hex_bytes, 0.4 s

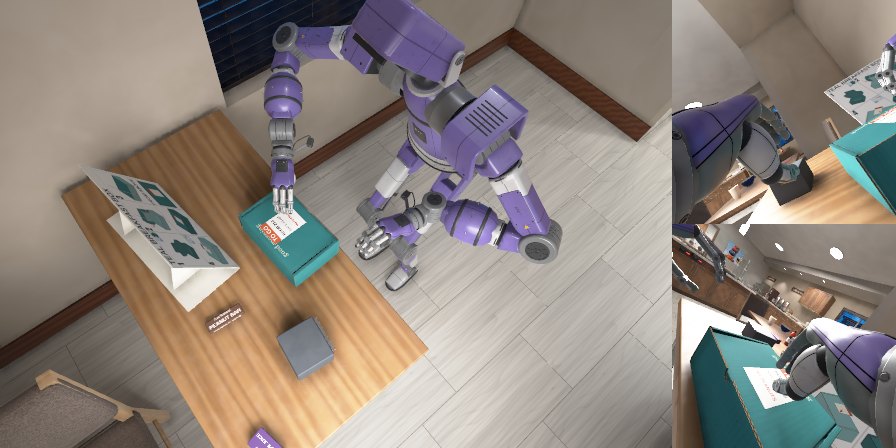R -116 1165 660, 2 84 -55, 1 -55 -84, 16, tips 15 32 124, 22 64 126, 4 64 126, -13 67 122. L 101 1139 524, -68 58 -44, 48 82 32, 40, tips 15 -19 124, 21 -74 125, 4 -74 125, -12 -75 121. Base. Camera 1291, 2 89 46, 100 -2 0

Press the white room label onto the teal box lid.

73774E6975826E9A7CA1A7F87E27FB7F68217F980380C7FC7F982F7FC80080080080080080095A800800800800800800800800800800800800800800800
